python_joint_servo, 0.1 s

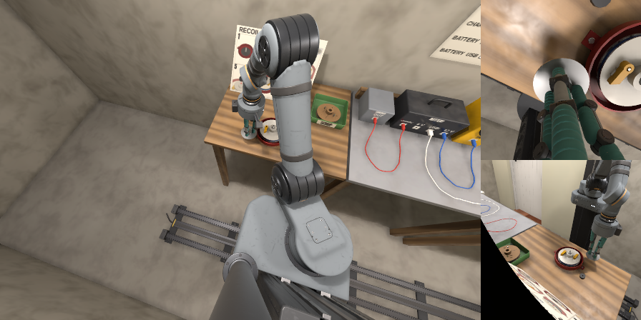R joints -37 3 33 116 -9 36 -51, 464 288 872, 1 0 -100, 97 -23 1, 24. Torso joints 749. Base. Camera -2 187 1560, 41 12 -90, 29 -96 0
arm.servo_j([-0.652, 0.049, 0.574, 2.020, -0.163, 0.624, -0.895])
arm.gripper.move(0.024)
torso.move(0.749)
base.move(0.000, 0.000, 0.000)

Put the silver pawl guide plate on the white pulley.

arm.servo_j([-0.557, 0.011, 0.488, 1.978, -0.201, 0.785, -1.167])
arm.gripper.move(0.000)
